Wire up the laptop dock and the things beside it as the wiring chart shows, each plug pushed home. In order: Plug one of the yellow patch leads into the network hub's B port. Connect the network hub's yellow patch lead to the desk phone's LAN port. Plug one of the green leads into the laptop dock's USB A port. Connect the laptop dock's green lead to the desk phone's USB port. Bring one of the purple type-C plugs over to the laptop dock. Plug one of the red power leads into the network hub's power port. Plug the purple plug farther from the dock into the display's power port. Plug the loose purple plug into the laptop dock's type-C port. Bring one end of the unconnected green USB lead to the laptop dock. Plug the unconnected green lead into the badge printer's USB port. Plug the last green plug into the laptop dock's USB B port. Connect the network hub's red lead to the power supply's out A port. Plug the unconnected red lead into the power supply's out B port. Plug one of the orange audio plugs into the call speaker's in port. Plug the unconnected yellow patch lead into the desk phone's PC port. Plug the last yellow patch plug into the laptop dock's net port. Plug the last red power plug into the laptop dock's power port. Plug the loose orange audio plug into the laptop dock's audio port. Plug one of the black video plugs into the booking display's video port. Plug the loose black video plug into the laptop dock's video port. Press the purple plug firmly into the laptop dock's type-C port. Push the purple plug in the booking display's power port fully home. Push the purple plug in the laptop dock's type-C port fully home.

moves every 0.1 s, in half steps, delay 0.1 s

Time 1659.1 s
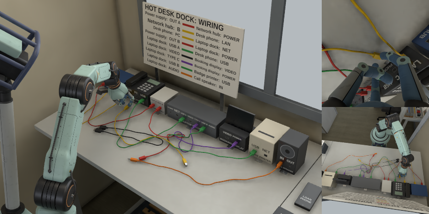C535 R437786660517595526553469579031t500528602i518511647m482510647e410697564

R500512500
R500510500
R500510500
R500510500
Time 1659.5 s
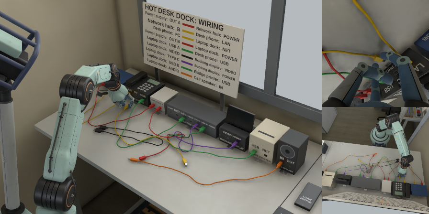C535 R437788660517595526552469580031t500529602i518511647m482510647e410697564

R500512500
R500512500
R500510500
R500500500
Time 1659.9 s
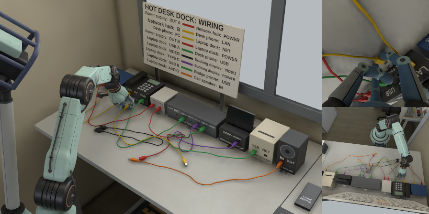C535 R437790660517595526552469580031t500529602i518511647m482510647e410698565

Ri500499499
hold
hold
hold
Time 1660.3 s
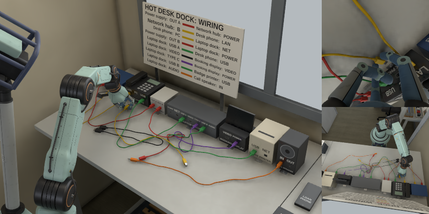C535 R437790660517595526552469580031t500529602i518510646m482511647e410698565

Ri500501501
hold
R500498500m500499500
hold
R500498500
hold
Rm500501500
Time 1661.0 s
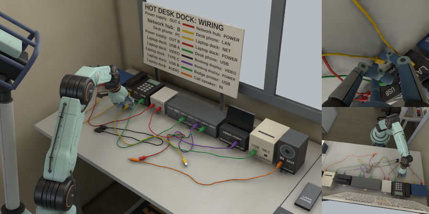C535 R437789660517595526552469580031t500528602i518511647m482510647e410698564

hold
Ri490494500m508496500
hold
hold
Ri492495498m507496499
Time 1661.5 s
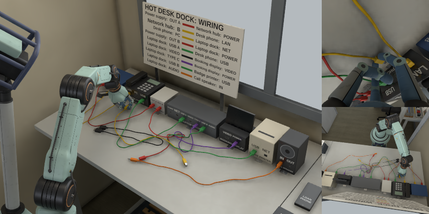C535 R437789660517595526552469580024t500529602i513508648m485508648e410698564

Ri488493495m511495497
Ri485492493m515494495
Ri482492490m518494492
Ri479493488m520495489
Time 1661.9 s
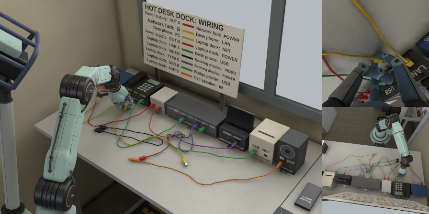C535 R437789660517595526552468580021t500528602i512504648m487505649e410698564

Ri476495486m521497488
hold
Ri496503499m503502499
Ri494506499m506503498
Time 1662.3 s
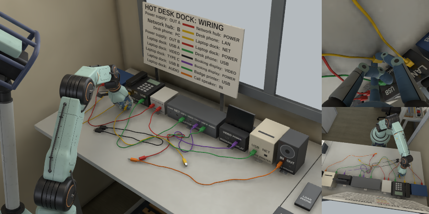C535 R437789660517595526552469580020t500528602i511502647m486505648e410698564

Ri491508498m510504496
Ri504507499m501504498
Ri510505498m498502498
Ri514501498m496498498
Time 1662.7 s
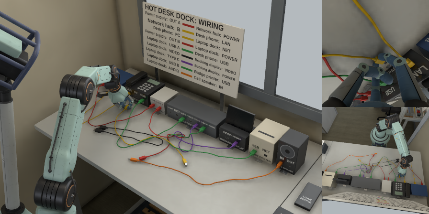C535 R437789660517595526552469580026t500529602i514510647m486510647e410698564

Ri512498498m494496500
Ri501498500m497499501
Ri495500501m500502501
Ri493501501
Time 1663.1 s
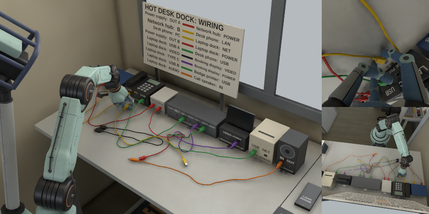C535 R437789660517595526552469580034t500529602i524509646m481508647e410698564

Rm501502500
Ri498501500
hold
hold
R499496503497500502500
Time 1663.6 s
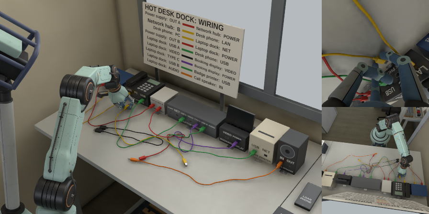C535 R437789660517595526552469580031t500529602i518510646m482510647e410698564

R499494503493502504500
R498494501491502505500
R498494501491502505500
hold
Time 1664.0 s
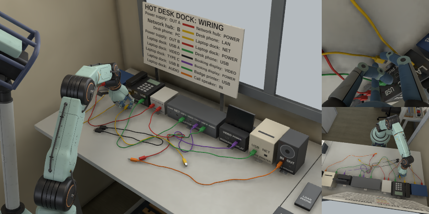C535 R436788660515596522553473580031t500529602i518510646m482510647e410699566

hold
hold
hold
hold
